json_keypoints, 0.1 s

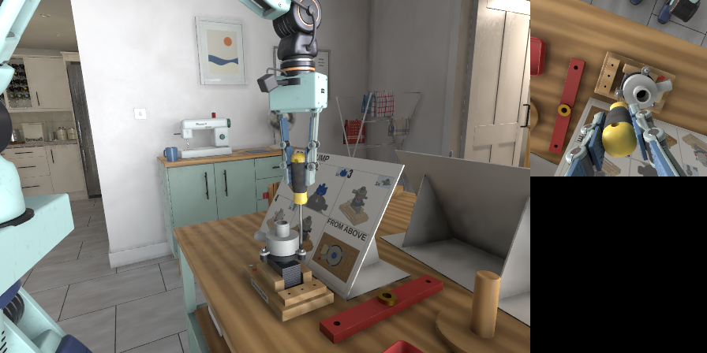R 554 33 264, 0 0 -100, -73 68 1, 30. Base. Camera 362 -501 374, 22 95 -20, 97 -23 -4
{"arm": {"points": [554.9, 32.8, 383.6, 572.7, 16.2, 263.5, 536.0, 50.4, 263.8]}, "base": [0.0, 0.0, 0.000]}

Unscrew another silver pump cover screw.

{"arm": {"points": [556.5, 30.8, 382.6, 576.0, 26.3, 262.5, 535.7, 35.6, 262.8]}}
